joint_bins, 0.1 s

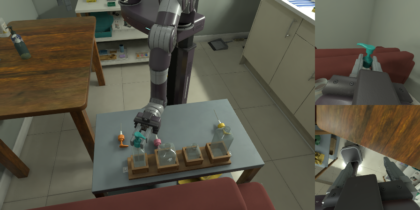R joints 37 18 6 113 0 43 -37, 345 -406 369, 0 0 -100, 0 -100 0, 94. L joints 29 70 43 65 -1 -91 0, 541 449 181, 88 47 3, 47 -88 -1, 27. Torso joints 823. Camera 765 790 789, -48 -51 -72, -73 68 0

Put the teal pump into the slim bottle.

128 128 128 128 128 128 128 255 127 128 127 128 129 129 128 46 128
